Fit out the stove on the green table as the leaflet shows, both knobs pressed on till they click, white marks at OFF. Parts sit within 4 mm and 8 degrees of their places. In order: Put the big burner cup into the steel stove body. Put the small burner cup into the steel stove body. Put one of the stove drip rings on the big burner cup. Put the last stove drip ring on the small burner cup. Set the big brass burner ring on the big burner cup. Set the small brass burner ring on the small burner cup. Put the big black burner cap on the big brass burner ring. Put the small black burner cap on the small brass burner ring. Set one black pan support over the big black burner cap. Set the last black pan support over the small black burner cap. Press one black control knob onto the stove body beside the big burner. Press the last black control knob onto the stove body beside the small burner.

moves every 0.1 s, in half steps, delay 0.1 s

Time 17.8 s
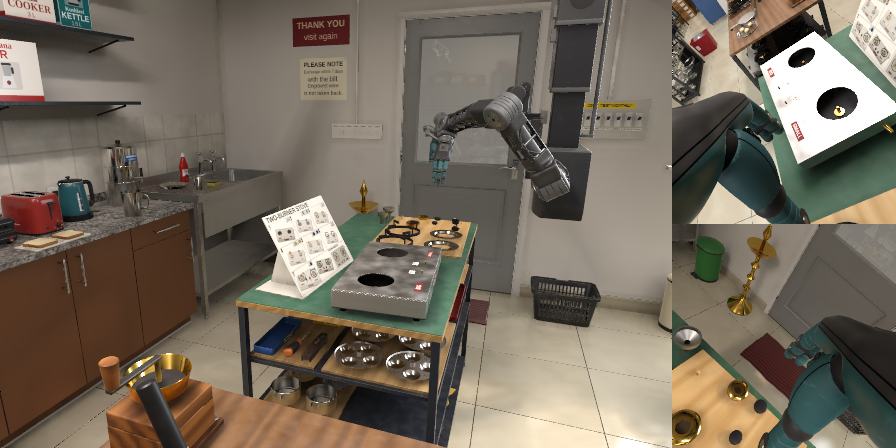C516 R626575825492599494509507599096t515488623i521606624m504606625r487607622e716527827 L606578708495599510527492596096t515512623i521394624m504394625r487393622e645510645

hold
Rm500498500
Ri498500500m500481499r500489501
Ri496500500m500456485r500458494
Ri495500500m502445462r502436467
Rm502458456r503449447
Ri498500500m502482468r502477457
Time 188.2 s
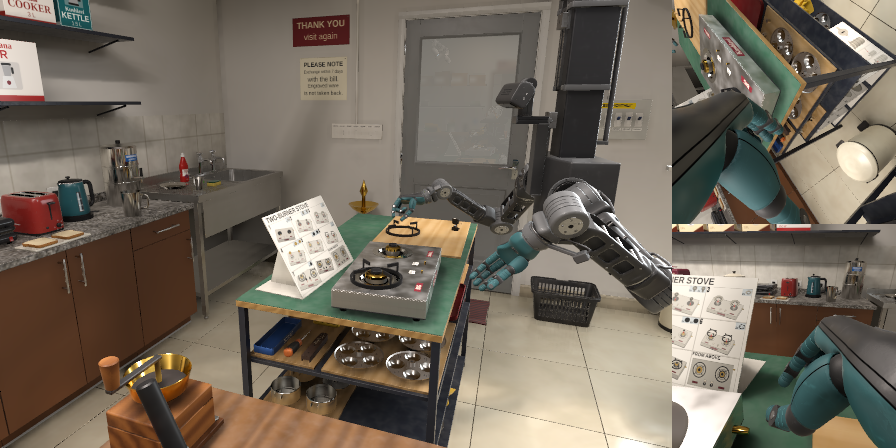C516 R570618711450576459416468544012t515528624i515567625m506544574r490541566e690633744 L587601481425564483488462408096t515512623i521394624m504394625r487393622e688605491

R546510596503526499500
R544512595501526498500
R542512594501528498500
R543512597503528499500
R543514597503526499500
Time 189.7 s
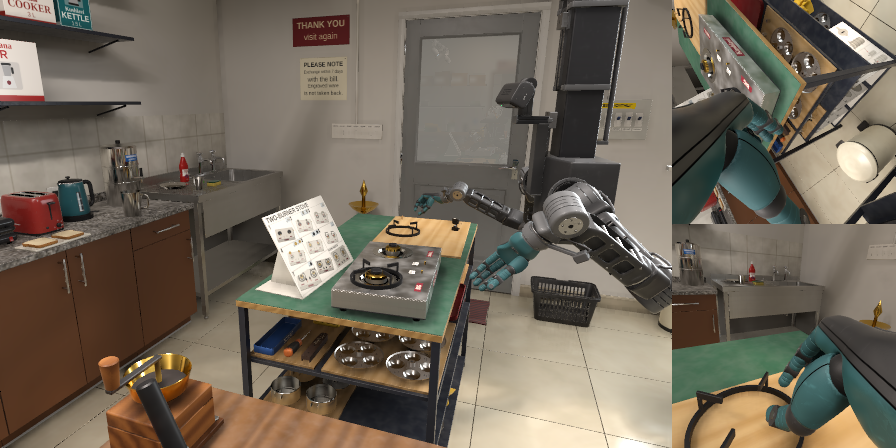C516 R604631788438579502464469588012t515528624i515567625m506544574r490541566e722635736 L587601481425564483488462408096t515512623i521394624m504394625r487393622e688605491

R516510538503512499500e503498499
R509506519e502500501
R502502505500502500500
hold
hold
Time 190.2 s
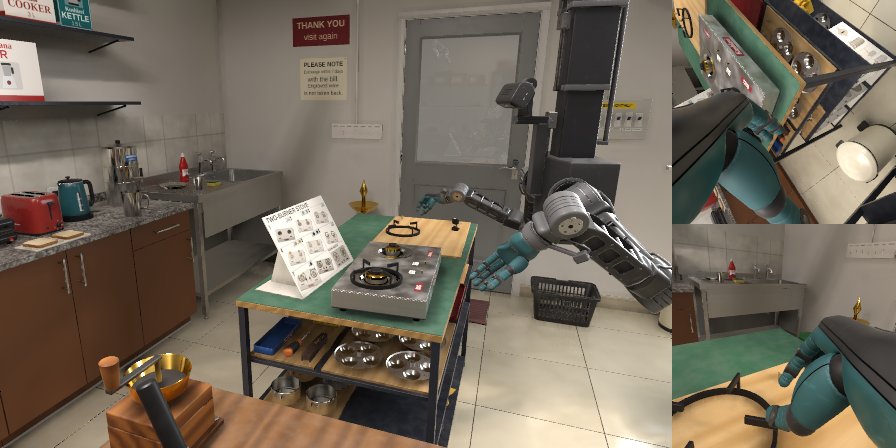C516 R607633796439579507470469590012t515528624i515567625m506544574r490541566e723636736 L587601481425564483488462409096t515512623i521394624m504394625r487393622e688605491

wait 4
R501498498
hold
R500500500
hold
R491506500
R478516499
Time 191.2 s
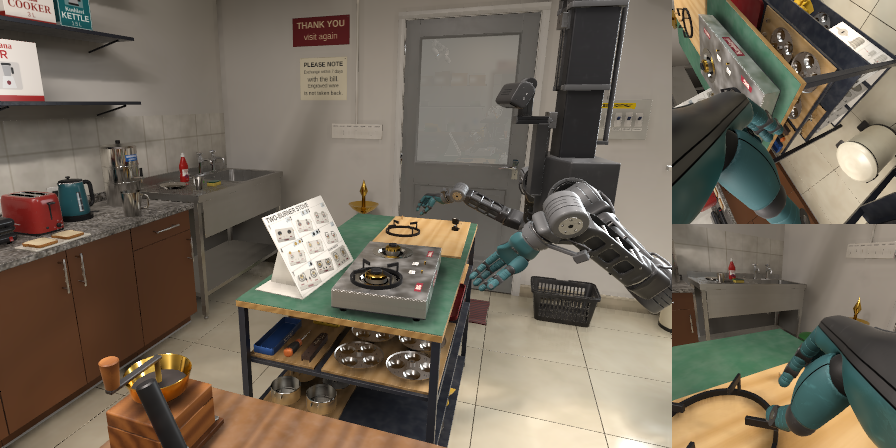C516 R607633796439579507470469590012t515528624i515567625m506544574r490541566e722636736 L587601481425564483488462408096t515512623i521394624m504394625r487393622e688605491

R464530498500502500500
R455542498
R460544498500504500500
R475538498
R487532499
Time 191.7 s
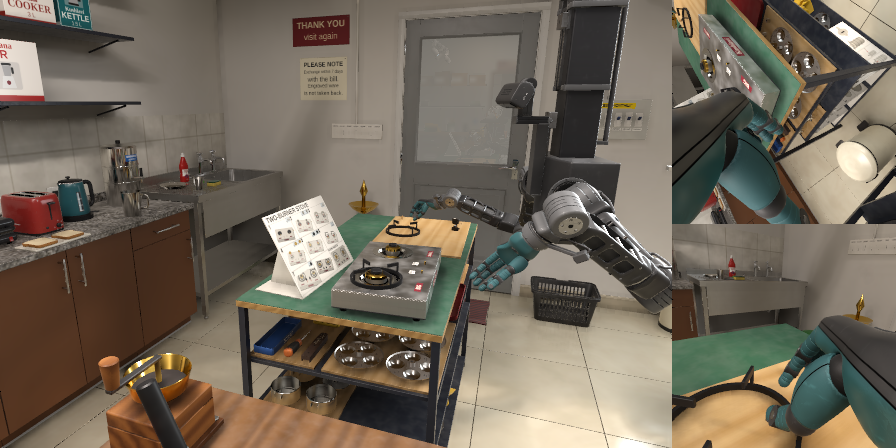C516 R598641795439579508472469591012t515528624i515567625m506544574r490541566e715639735 L587601481425564483488461409096t515512623i521394624m504394625r487393622e688605491

R496532500
R500530500
R501530498
R501522498
hold
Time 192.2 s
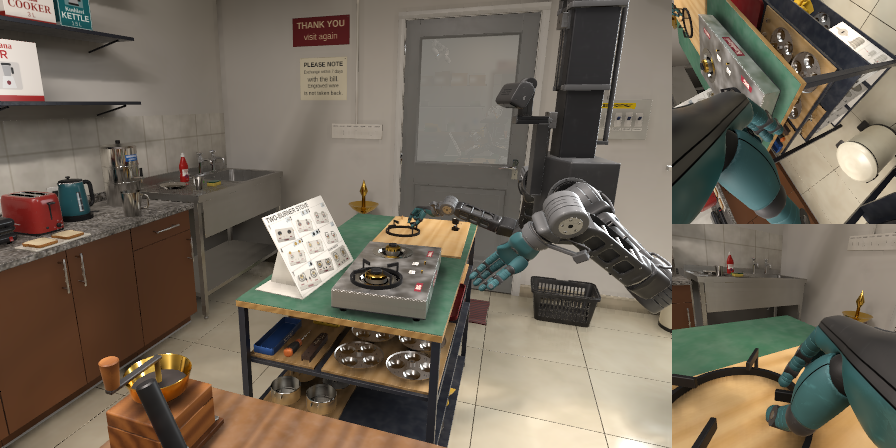C516 R597649795439579508472469591012t515528624i515567625m506544574r490541566e714641732 L587601481425564483488462409096t515512623i521394624m504394625r487393622e688605491

hold
hold
Rt500504500i500495500
hold
Rt500504500i500495500
Rt500504500i501494500
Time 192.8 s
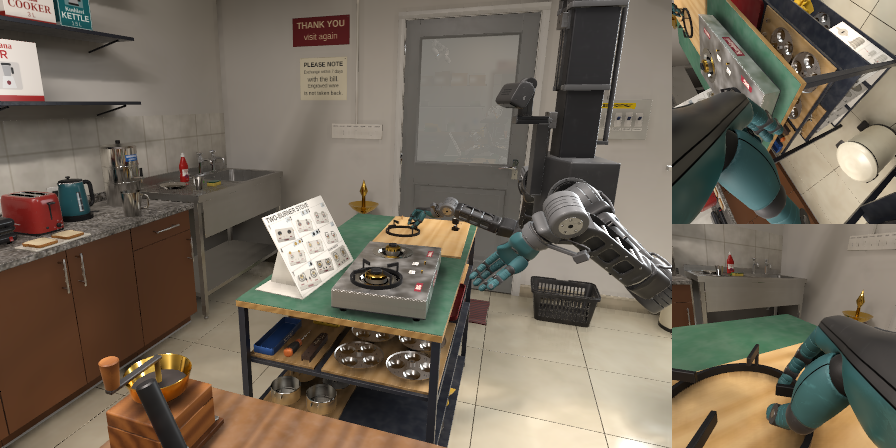C516 R597650795439579509472469591008t515530624i515563626m507544574r490540566e714641731 L587601481425564483488462408096t515512623i521394624m504394625r487393622e688605491

Ri501495500
Rt500503500i501494500
Rt499504500i500494500
Ri500494500
Rt500504500
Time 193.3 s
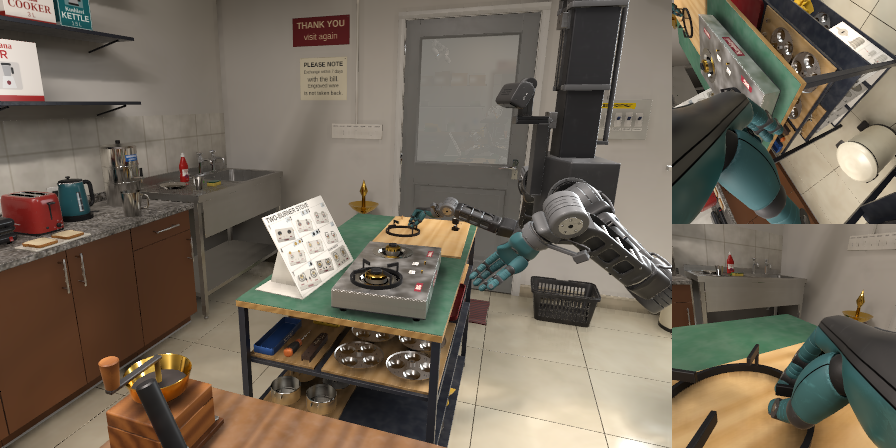C516 R597650795439579509472469591000t515535624i516555626m507544574r490540566e714641731 L587601481425564483488462408096t515512623i521394624m504394625r487393622e688605491

Rt500504500i500498499
Rt500504500
Rt500504499i501492498
R501496498t502512495i503483494m500500498r500500498
R501482498t503520491i505476490m500500497r500500497e504490511
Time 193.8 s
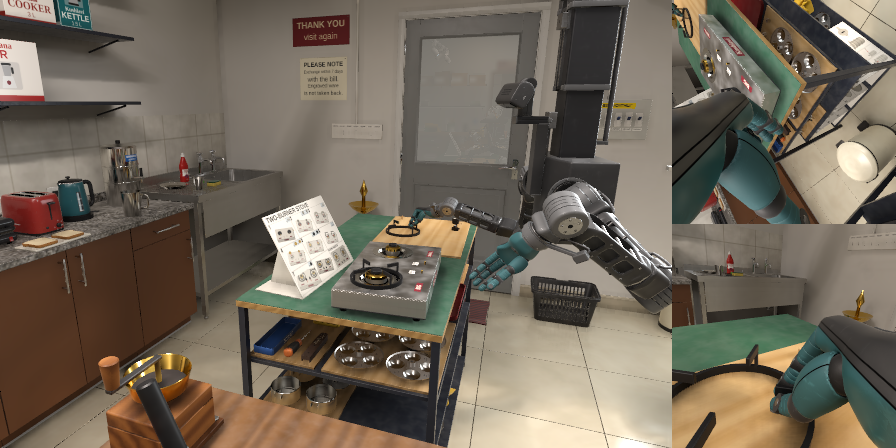C516 R597650795440579508472469591000t515538624i517551626m507544573r490540565e714641732 L587601481425564483488462408096t515512623i521394624m504394625r487393622e688605491

R500464500t503519492i504480491m500500497
R498446504t503524490m500500497r500500497
R498438504t504525490i503484492m500500497r500500497
R499436502499500502500t506525489m500500497
R500446500t506523490i503483492m500500497r500500497
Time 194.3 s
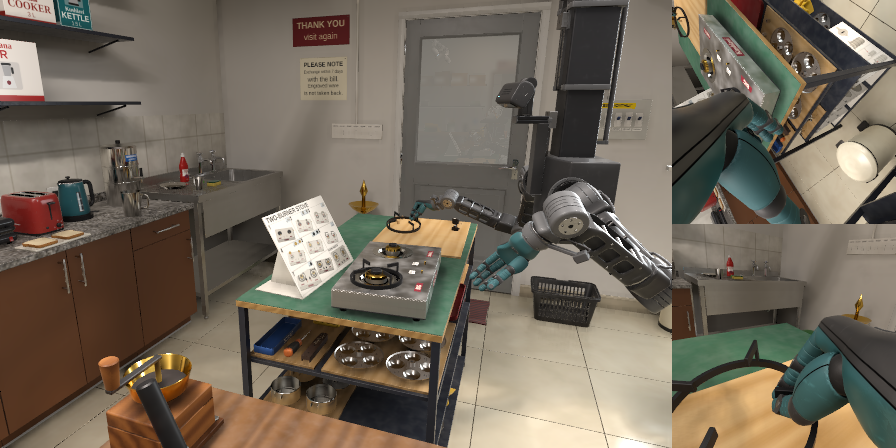C516 R597637795440579508472469591000t513539624i517548624m507544567r490541560e713638736 L587601481425564483488462409096t515512623i521394624m504394625r487393622e688605491

R500456500
R500470500t506521491m500500497r500501497
hold
hold
Rt507522491m500500499r500501499
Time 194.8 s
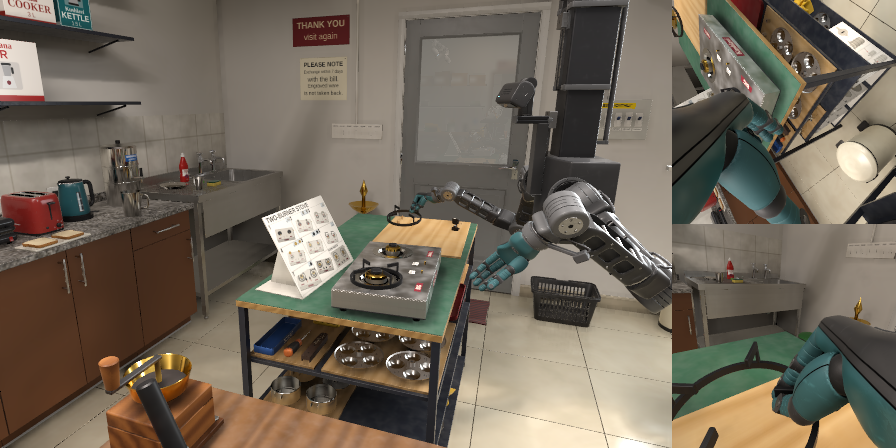C516 R597631795439579508472469591000t513539624i518548625m507545563r490541557e712637738 L587601481425564483488462409096t515512623i521394624m504394625r487393622e688605491

hold
hold
R499498502499500502500
R498496504
hold
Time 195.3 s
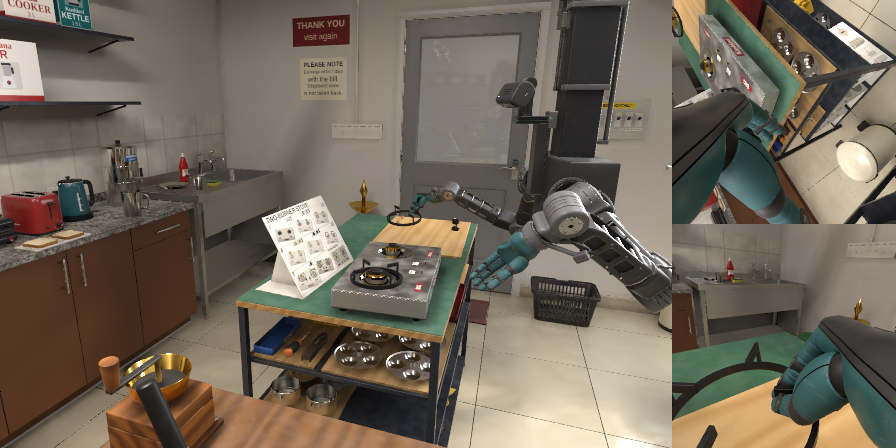C516 R597631795439579508472469591000t514539624i518548625m507545562r490542556e712637738 L587601481425564483488462409096t515512623i521394624m504394625r487393622e688605491

hold
hold
R494494484499494502500e506494507
R486488466499486502500t508522490i503483492r499501500
R478480445497478503500
R470476428495470502500
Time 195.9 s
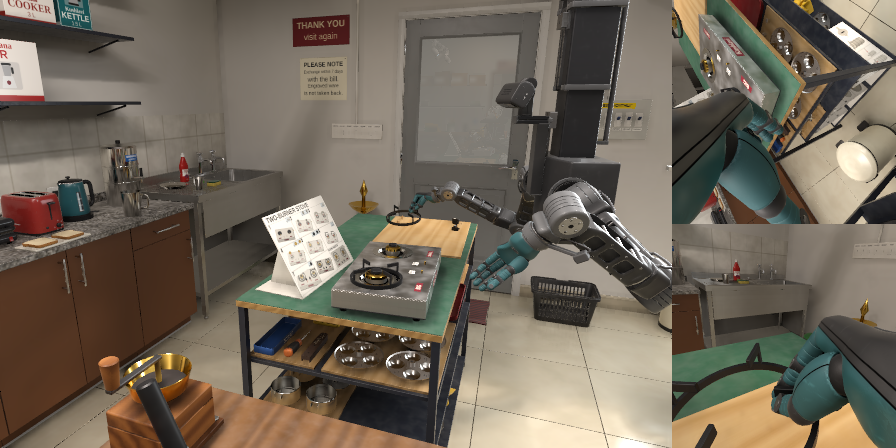C516 R595630791439579504466469589000t514539624i517548625m507545562r490543556e713635740 L587601481425564483488462409096t515512623i521394624m504394625r487393622e688605491

R465474415495464502500
R463472410496462500500
R460474406496462500500
R460474406493462501500e483474530
R460478406493460501500
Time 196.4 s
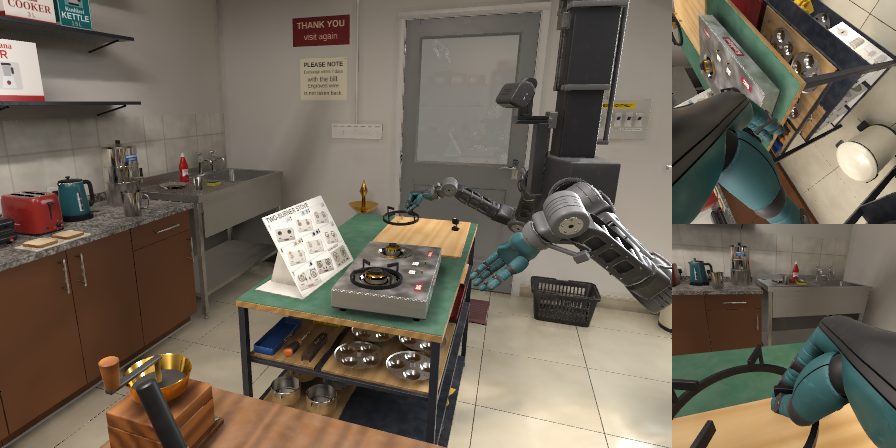C516 R585624766441579481439472575000t514539623i517548625m507545562r489543556e711630746 L587601481425564483488462409096t515512623i521394624m504394625r487393622e688605491

R460480406493460501500
R458480406494460499500i503484493
R456480405494462499500
R458482406496462500500
R458484406494460499500
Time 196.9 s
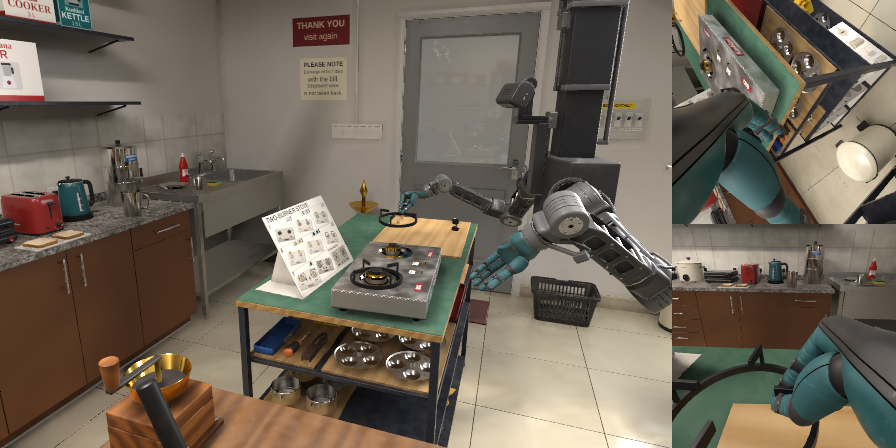C516 R575619743451578460418476553000t514539624i517548625m507545562r489543556e703625752 L587601481425564483488461409096t515512623i521394624m504394625r487393622e688605491

R456484405494460499500t508523490
R456484405494462499500
R456484405494462498500
R455486402494462498500
R455486402494462498500
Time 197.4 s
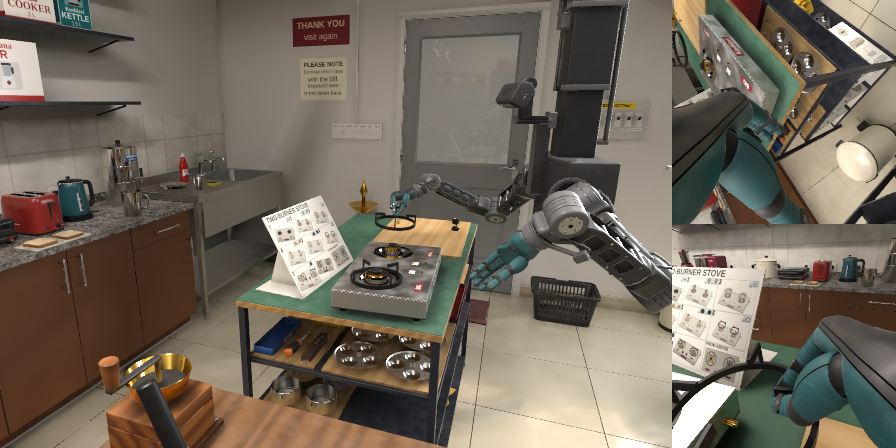C516 R564616714472577442404479518000t514539624i517548625m507545562r489543556e680623751 L587601481425564483488461409096t515512623i521394624m504394625r487393622e688605491

R455490402495460496500
R455492402497460497500
R455494402496462498500t509523490i503484493
R459496408497466497500
R465498420497470497500
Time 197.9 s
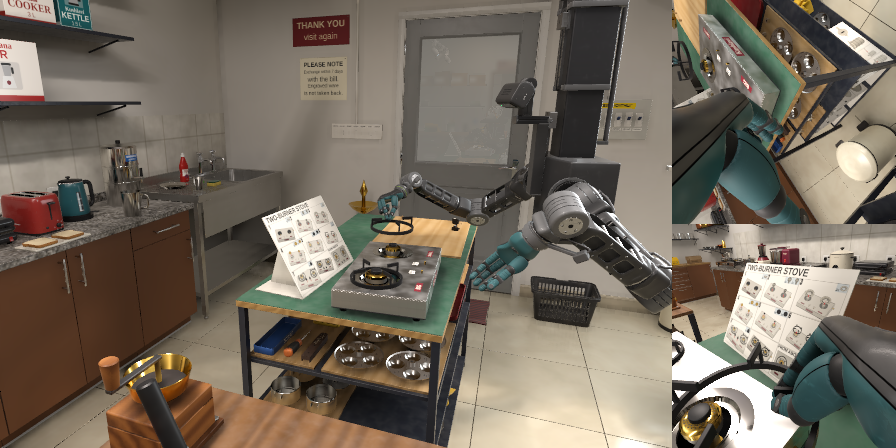C516 R554614690494576435403481487000t514539624i517548625m507545562r489543556e660622742 L587601481425564483488461409096t515512623i521394624m504394625r487393622e688605491

R473498441497476497500
R483498460496484498500
R491498481
hold
hold
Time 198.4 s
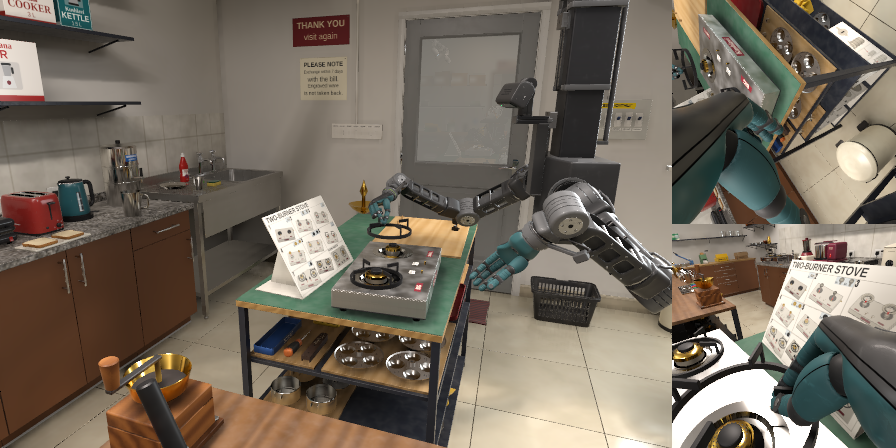C516 R548614676508575434407483469000t515539624i517548625m507545562r489543556e647620732 L587601481425564483488461409096t515512623i521394624m504394625r487393622e688605491

R499496502499500497500
hold
hold
R504508491498498499500t509524489i503485493
R508520482498494499500
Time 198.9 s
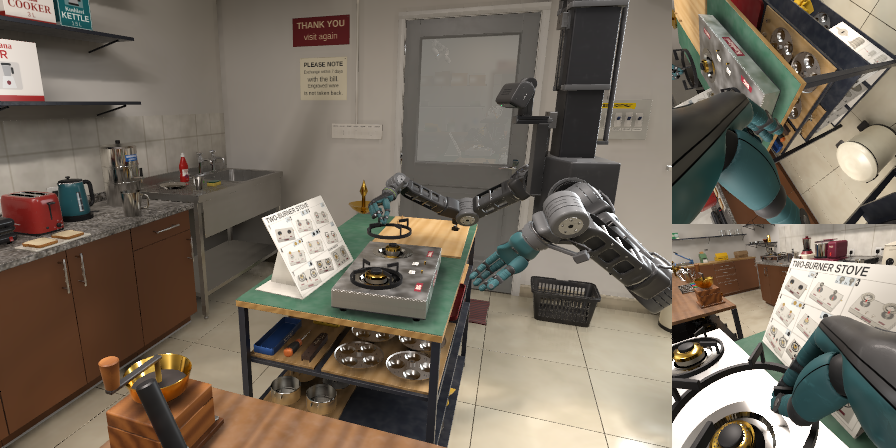C516 R548614676509575434406484469000t515539624i517548625m507545562r489543556e647619732 L587601481425564483488462409096t515512623i521394624m504394625r487393622e688605491

R511532474496492500500
R513536475496494500500
R510540482
R503538493498498499500
R500538500
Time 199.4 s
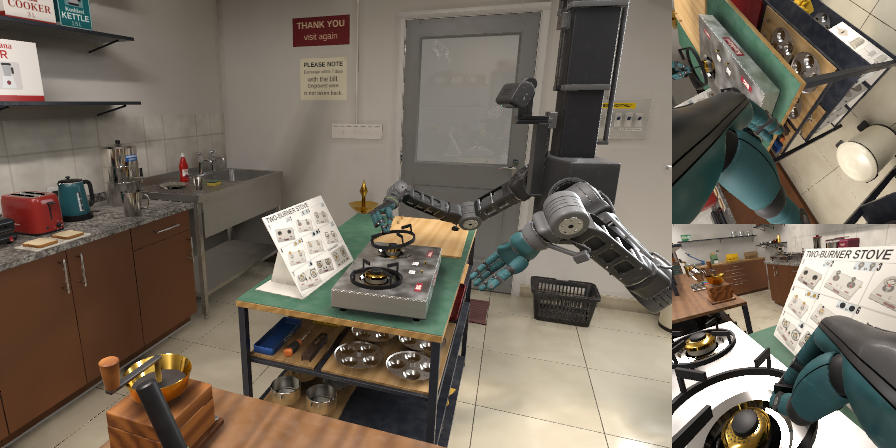C516 R551622670512574434408483465000t517540623i517549625m507545561r489543556e649624730 L587601481425564483488462409096t515512623i521394624m504394625r487393622e688605491

R499534502
R499528502
R500520500500500500500
R500514500
R500512500
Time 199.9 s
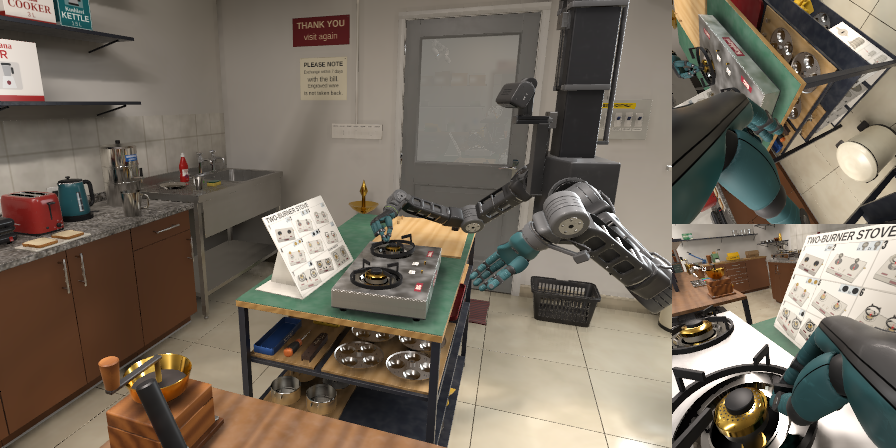C516 R551631670512574434408483464000t517540623i517549625m507545561r489543556e652627729 L587601481425564483488462409096t515512623i521394624m504394625r487393622e688605491

R500508500
hold
hold
R500490500
R500478500
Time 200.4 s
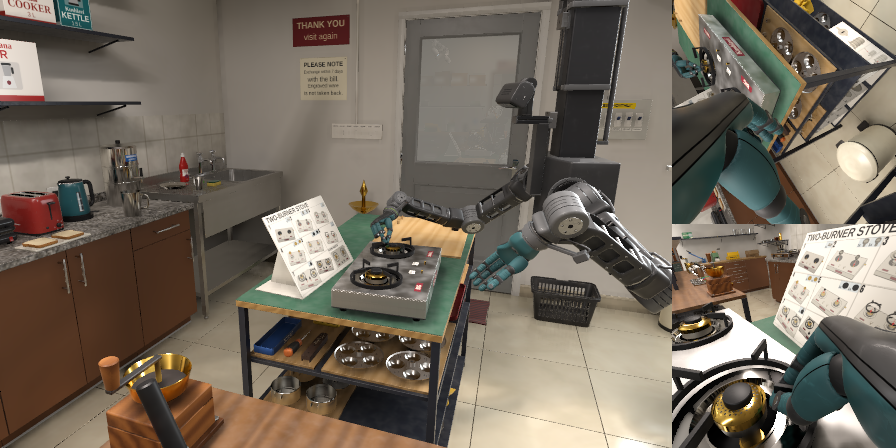C516 R551632670512574434408483464000t517540623i517549625m507545561r489543556e652627729 L587601481425564483488462408096t515512623i521394624m504394625r487393622e688605491

R498466499
R497468501
R499478502
Rt505522490
hold
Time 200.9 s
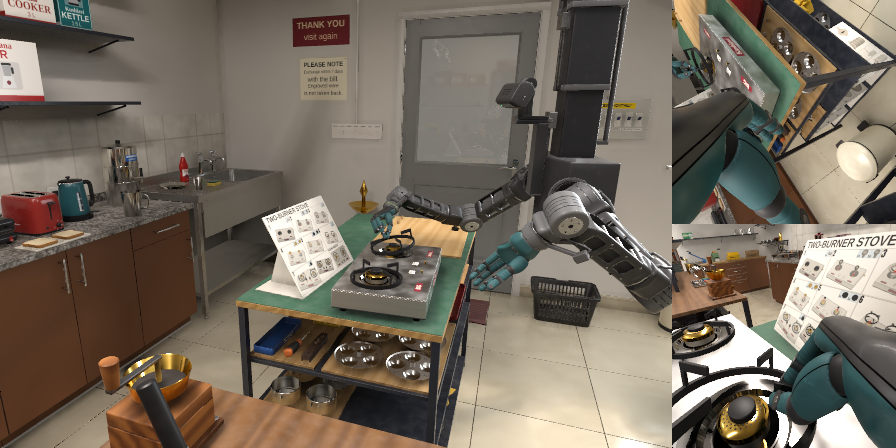C516 R551627670512574434408483464000t518541623i517549625m507545561r489543556e650625729 L587601481425564483488462408096t515512623i521394624m504394625r487393622e688605491

hold
R497498501497498503500
R497500501498494506500
R500502500497492507500
R500502500496494509500
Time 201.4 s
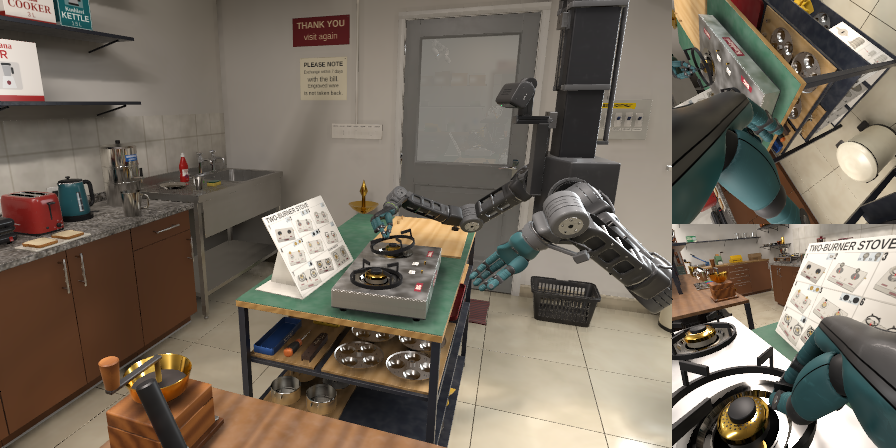C516 R551627670512574434409481462000t518541623i517549625m507545561r489543556e650626729 L587601481425564483488462409096t515512623i521394624m504394625r487393622e688605491

R499502502496494509500t504521491i503483493
R501502503498492510500
R500502500499492508500
R500502500497492507500
R500502500497492507500
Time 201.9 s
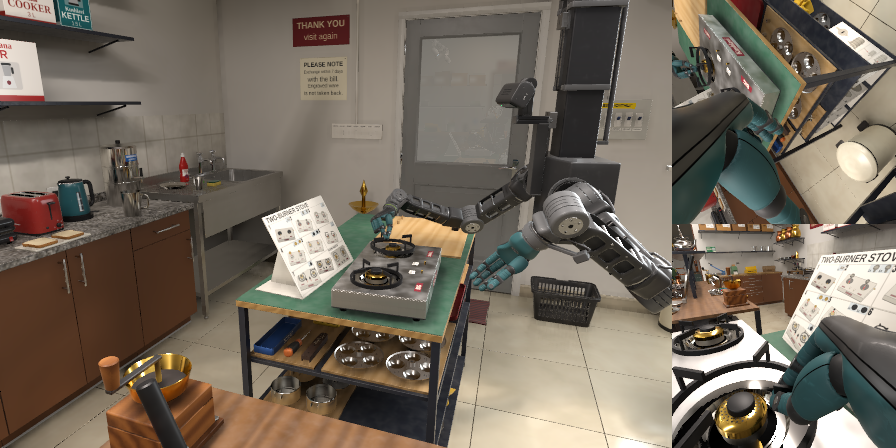C516 R551628670510574433414472457000t516540624i517549625m507545561r489543556e651627728 L587601481425564483488462409096t515512623i521394624m504394625r487393622e688605491

R499502502497494507500
R499504502497494507500
R501508503498496506500
R500512500
R500512500
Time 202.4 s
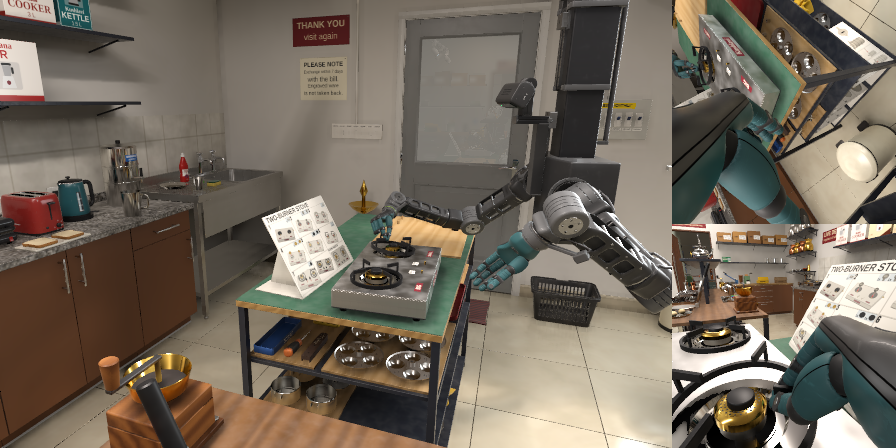C516 R551630670509573433419466452000t516540624i518549625m507545561r489543556e651628726 L587601481425564483488462409096t515512623i521394624m504394625r487393622e688605491

R500512500
R499512502
hold
R500504500500498500500t504525489i503482492
hold
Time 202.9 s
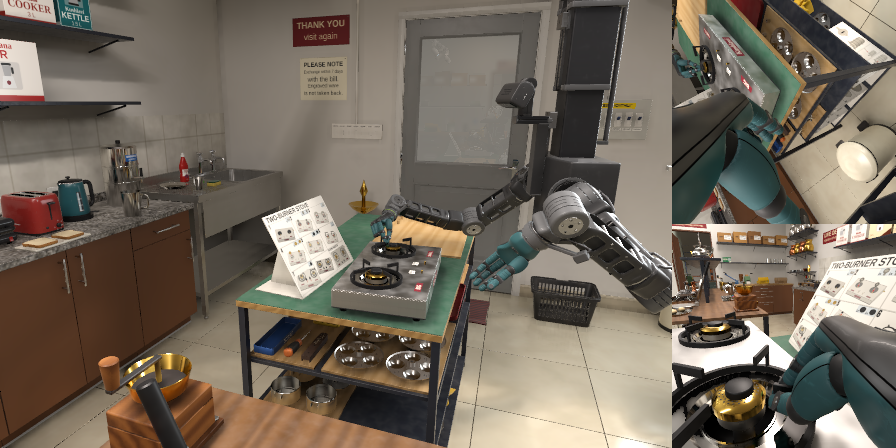C516 R551632671509573432419466452000t517540624i518549625m507545561r489543556e651629726 L587601481425564483488462409096t515512623i521394624m504394625r487393622e688605491

hold
R500498500498502499500
R500496500
R500494500500504500500
R500496500499506502500
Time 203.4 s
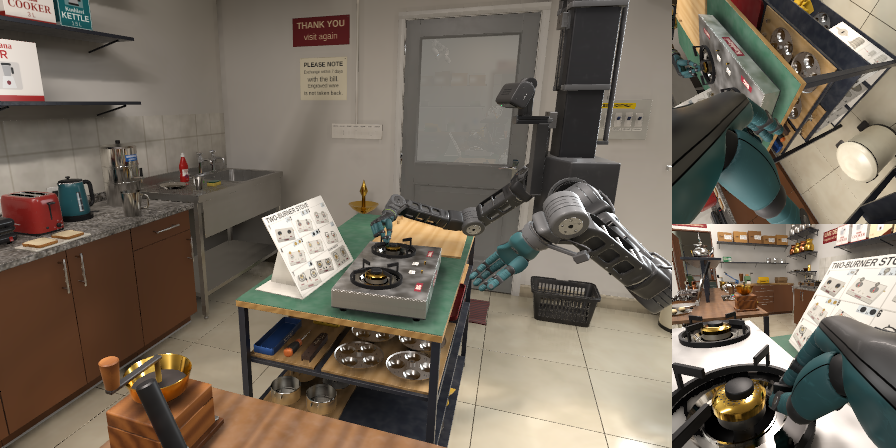C516 R551632671509573432419466452000t517540624i517549625m507545562r489543556e652629726 L587601481425564483488462408096t515512623i521394624m504394625r487393622e688605491

R501496503499506502500
R501498503498504499500
R499500502498504499500
R499504502
R500504500
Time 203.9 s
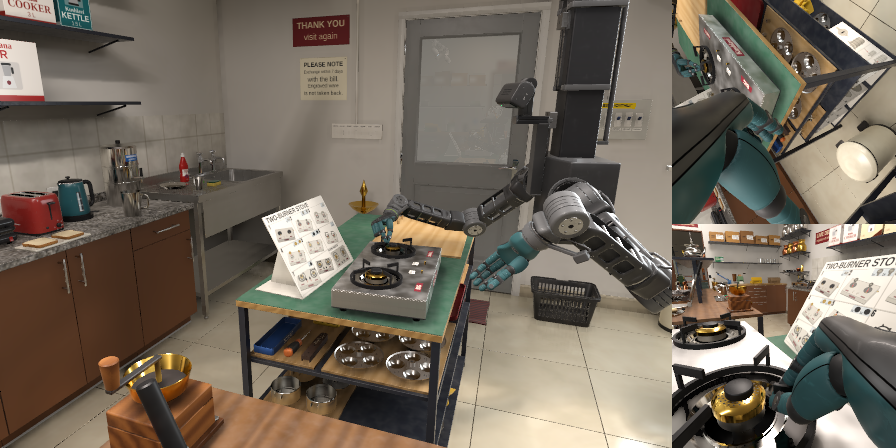C516 R551632671506573432417466456000t517540624i517549625m507545562r489543556e653630727 L587601481425564483488462408096t515512623i521394624m504394625r487393622e688605491

R500502500
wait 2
R500500500
R500500500502500501500t502519492i502487494m500500501
Rt501507498i501495498
Rt500499500i499501500m500500501
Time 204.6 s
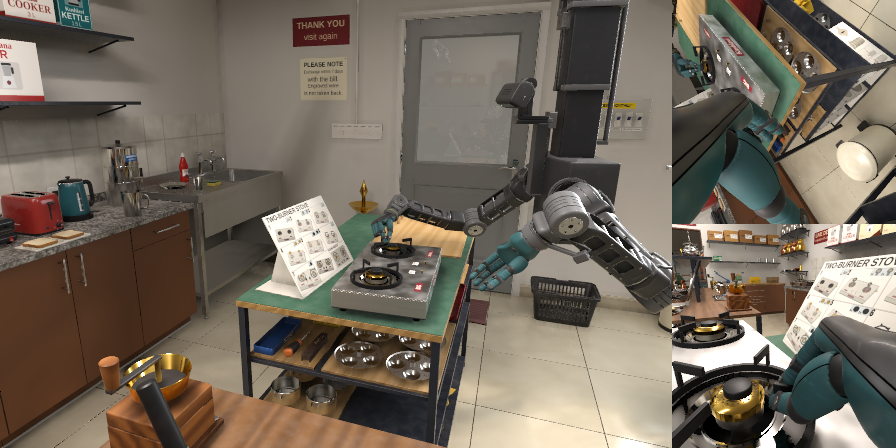C516 R551632671505574433417466456000t517540624i521550625m507545562r489543556e654630727 L587601481425564483488462408096t515512623i521394624m504394625r487393622e688605491

Rt500496500i497502500m500500499
Rt500495500i499504501m500500499
Rt499494500i498510500m500498504r500498504
Rt499496500m500498509r500499505
Rt498498500r501499505
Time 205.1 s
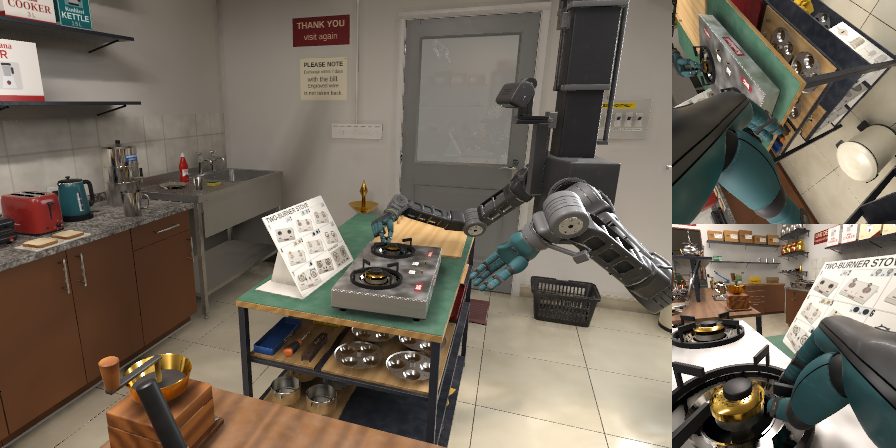C516 R551632671505574433417465456001t517534624i517556626m507544563r489542558e653630727 L587601481425564483488462408096t515512623i521394624m504394625r487393622e688605491

Rm499498509r501499505
Rm499501511r500499504
R501502498t500495501i500506500m499502511r500499504
R501492498m499504510
R501476498
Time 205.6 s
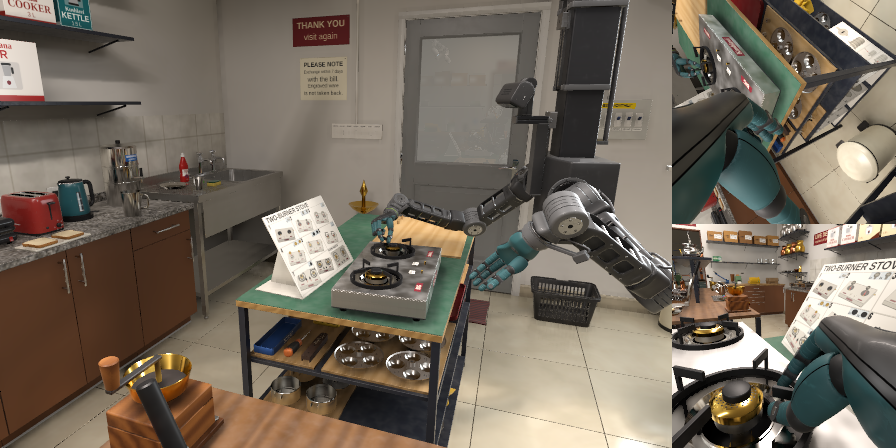C516 R551631671505574433417465456010t515529625i516565625m506544577r490540566e653629727 L587601481425564483488462408096t515512623i521394624m504394625r487393622e688605491

R496460509498500499500t500498500i499501500m500501504
R489448526m500499496
R484448543m500499494
R481448549
R484460543
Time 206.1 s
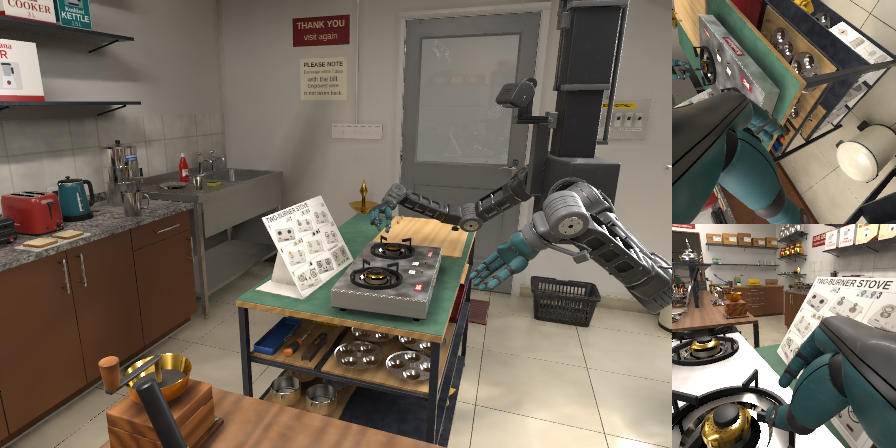C516 R549620677505573432417465456012t515528625i515566625m506544576r490540566e650625729 L587601481425564483488462408096t515512623i521394624m504394625r487393622e688605491

R489472530m500499499
R495486515
hold
R500500500
hold
hold
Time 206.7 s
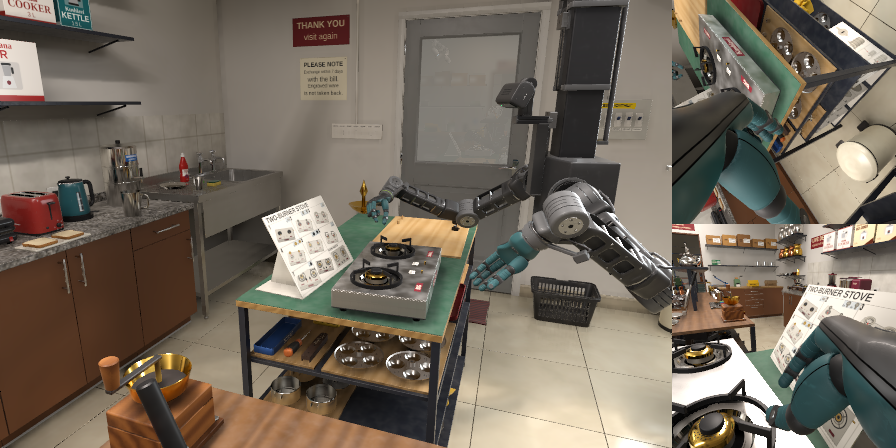C516 R547614683505573432417465456012t515528625i515566625m506544575r490540566e647621731 L587601481425564483488462408096t515512623i521394624m504394625r487393622e688605491

hold
hold
R501502498
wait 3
B500499500
B500496502
B498491504
B497485506
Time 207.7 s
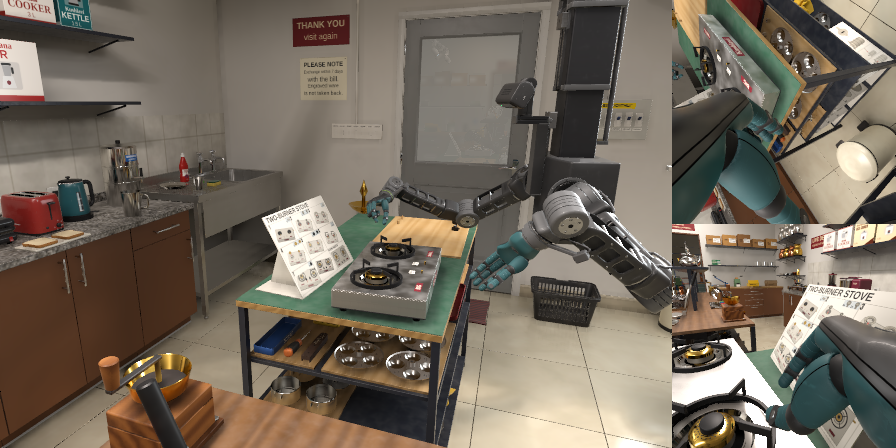C516 R547615683505573432417465456012t515528625i515566625m506544575r490540566e647621732 L588601481425564483488461408096t515512623i521394624m504394625r487393622e689605493

B496480508
B494475510
B493470512
B493465514
B491461516
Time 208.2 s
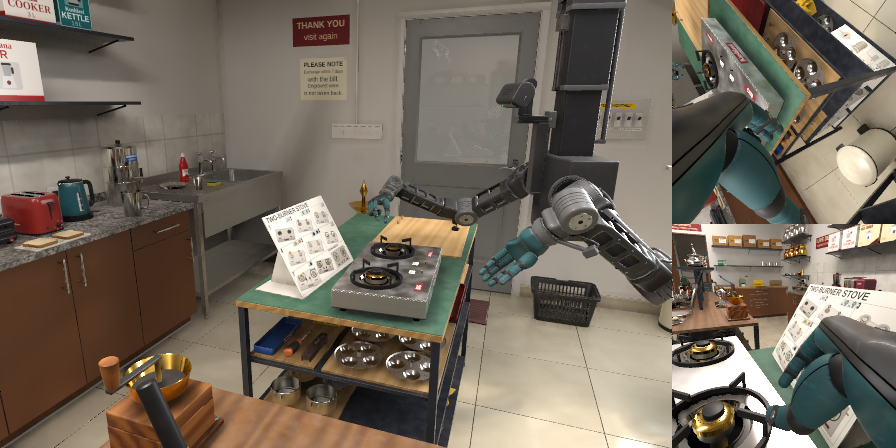C516 R550615688507573432419465453012t515528625i515566625m506544575r490540566e648621740 L596601488426564480491461408096t515512623i521394624m504394625r487393622e697605502

B489458518
B488454519
B486450521
B484446522
B483444524
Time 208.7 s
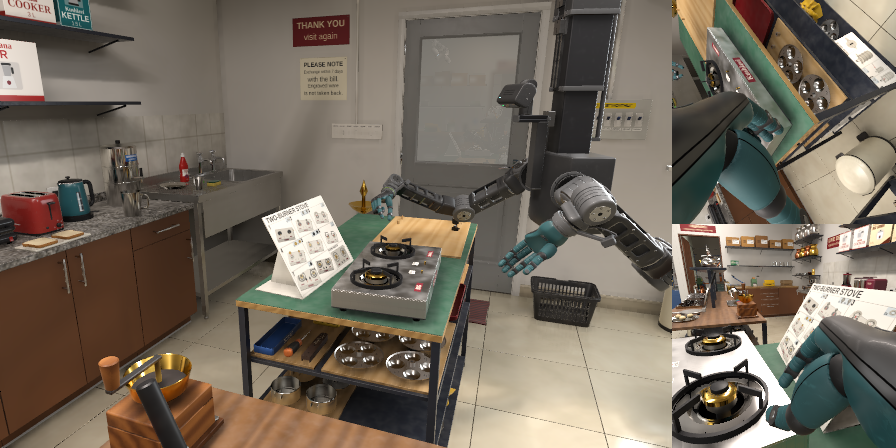C516 R555615700512573433422465448012t515528625i515566625m506544575r490540566e650621759 L615601504427564475497461408096t515512623i521394624m504394625r487393622e714605524

B481441525
B478439526
B476437527
B475436528
B473435529
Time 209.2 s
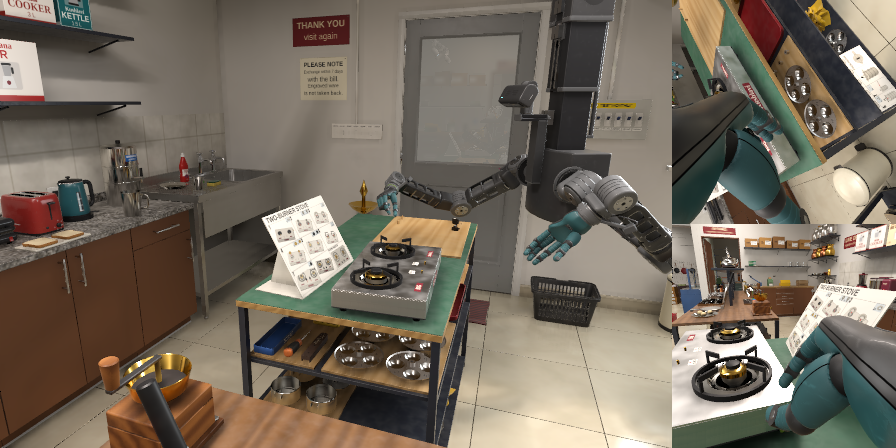C516 R564615717518573435427465441012t515528625i515566625m506544575r490540566e652621784 L642601527430564469506462408096t515512623i521394624m504394625r487393622e739605557

B471434529
B469434530
B467435530
B466435531
B465436531
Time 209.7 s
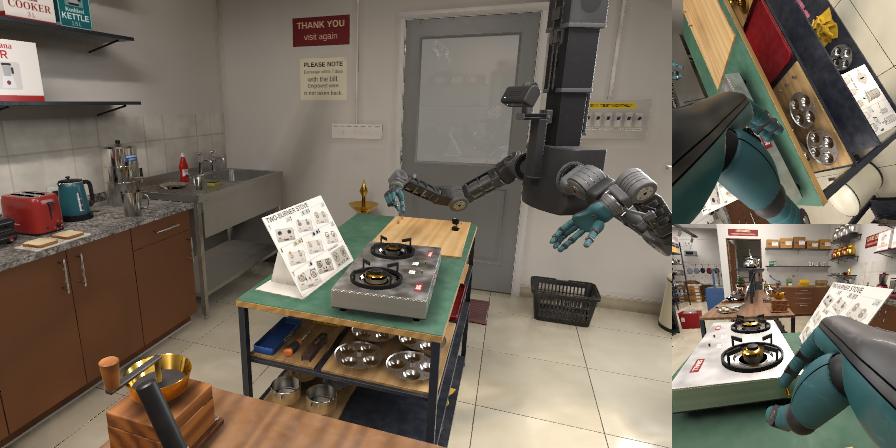C516 R577615737526573437435465433012t515528625i515566625m506544575r490540566e657621817 L677601558434564461517462409096t515512623i521394624m504394625r487393622e773605603

B464438531
R500500500 B463440530
B462442530
B462444529
B462447528
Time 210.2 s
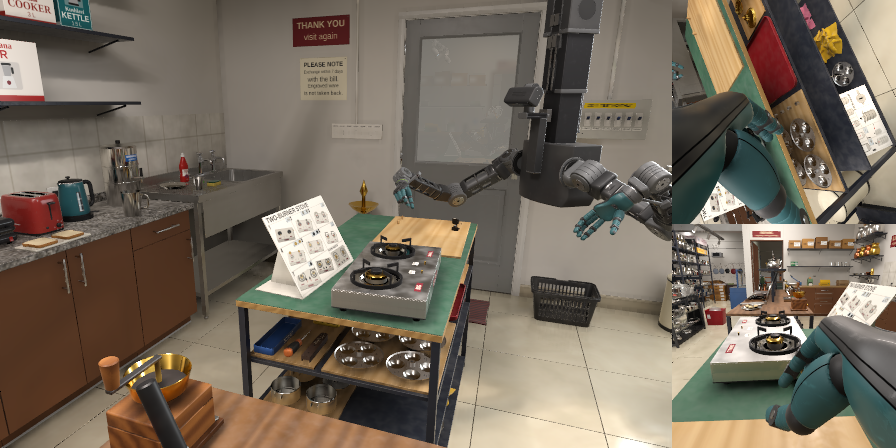C516 R589615753532573440442465426012t515528625i515566625m506544575r490540566e661621837 L707601585439564454526462411096t515512623i521394624m504394625r487393622e795605635

B462450528
B463452527
B464455526
B465459525
B466462524
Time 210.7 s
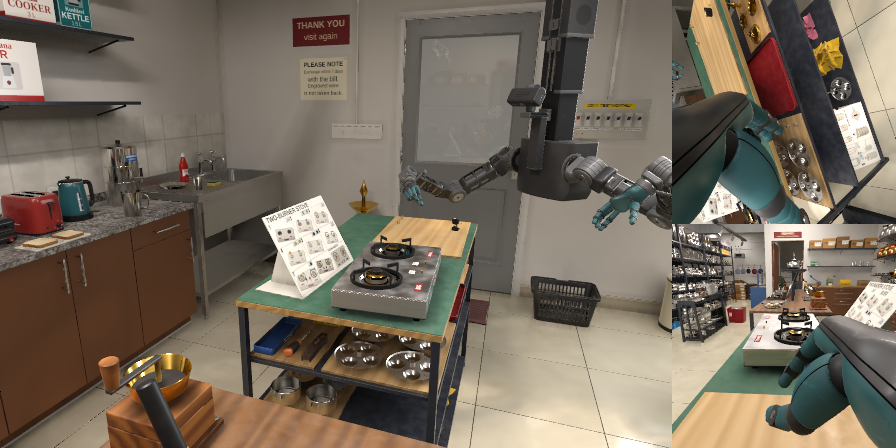C516 R602615767538574444450465421012t515528625i515566625m506544575r490540566e665621859 L737601612444564448535462415096t515512623i521394624m504394625r487393622e819605671

B468465522
B470468520
B472471519
B475475518
B477478516
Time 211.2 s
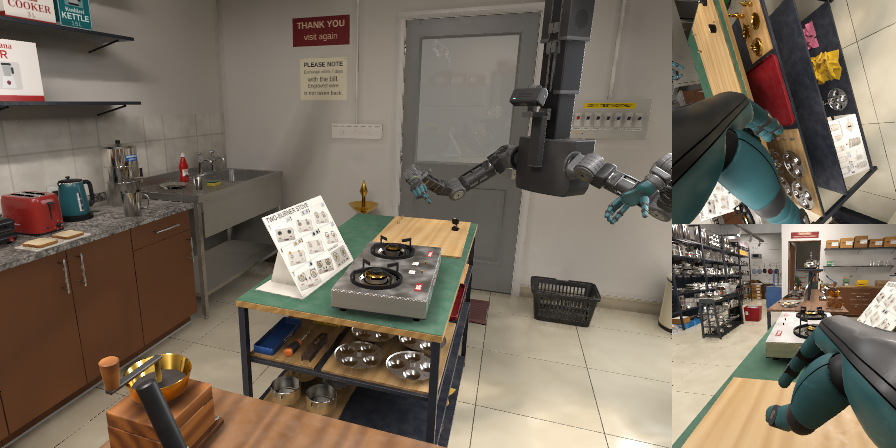C516 R613615778542574447456465417012t515528625i515566625m506544575r490540566e669621874 L761601634448564444542462418096t515512623i521394624m504394625r487393622e838605699

B480481513
B482483511
B485487510
B488490508
B492492506
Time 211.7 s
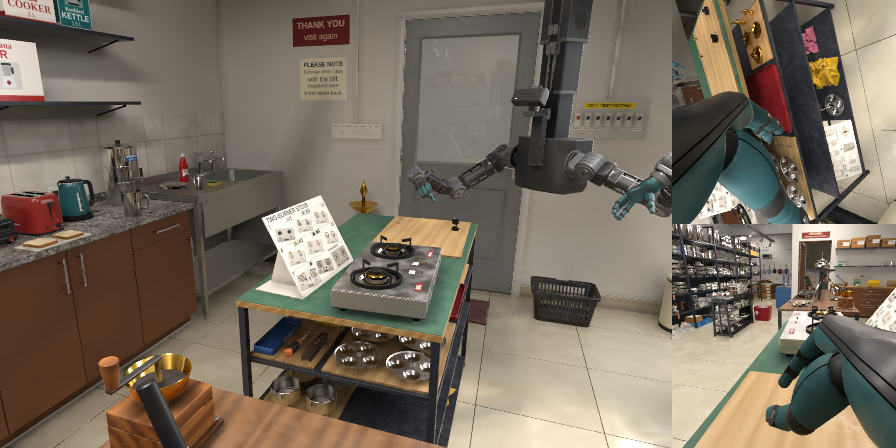C516 R621615784545574449460465415012t515528625i515566625m506544575r490540566e671621882 L775601647451564441546462420096t515512623i521394624m504394625r487393622e849605716

B495495504
hold
hold
hold
hold
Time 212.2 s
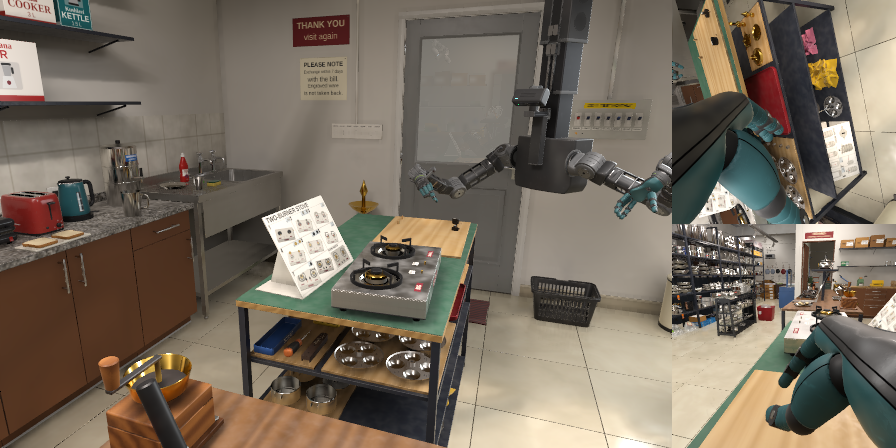C516 R622615784546573450461465415012t515528625i515566625m506544575r490540566e672621884 L778601650452564441547461420096t515512623i521394624m504394625r487393622e851605720

hold
hold
hold
hold
hold
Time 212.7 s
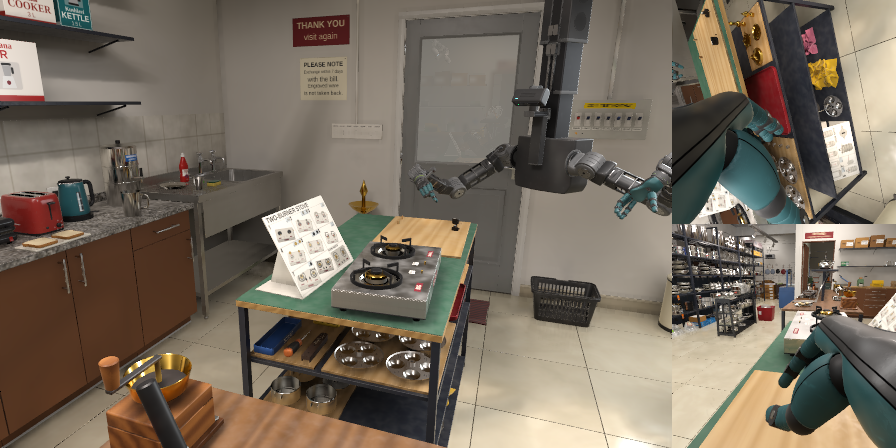C516 R622615784545573450461465415012t515528625i515566625m506544575r490540566e672621884 L778601650452564441547462420096t515512623i521394624m504394625r487393622e851605720

R504502502501496503500t500498500i500503500
R508506501502490505500
R511510500502482510500t500498500
R514512502505476513500
R518514503506472516500
R520516504506470516500
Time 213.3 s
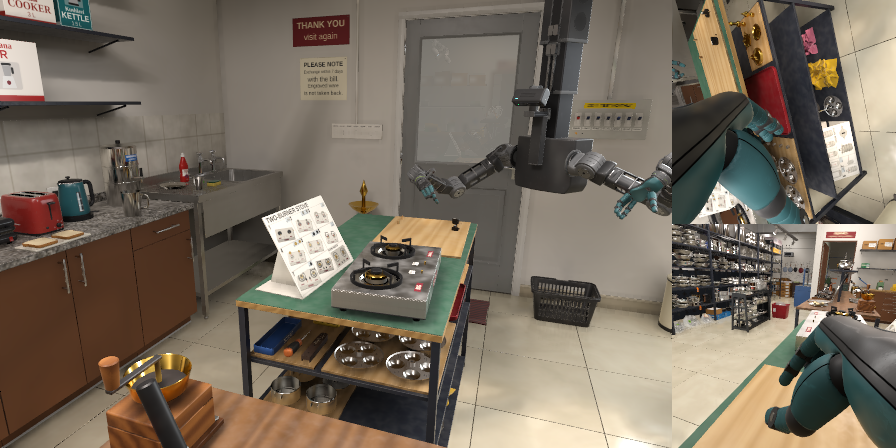C516 R625617785546579459477465409015t515525625i515568625m506544574r490540566e670619882 L778601650452564441547462420096t515512623i521394624m504394625r487393622e851605720

R521518502505468518500
R523518503505468518500
R523518503504468517500
R522518505504468517500
R522520505505468518500
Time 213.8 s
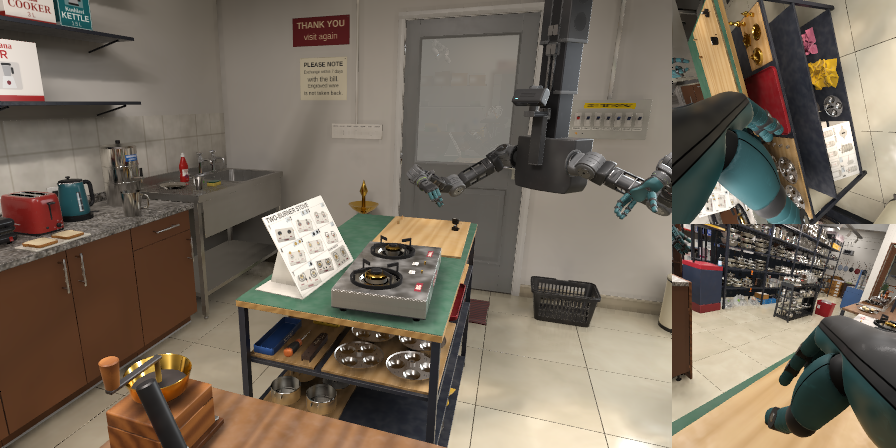C516 R631622787542587475510468406016t515525625i515568625m506544574r490540566e668616877 L778601650452564441547462420096t515512623i521394624m504394625r487393622e851605720

R523518503505468518500
R524518504504468517500
R524520504503470519500
R522520505503470519500
R522520505503468519500
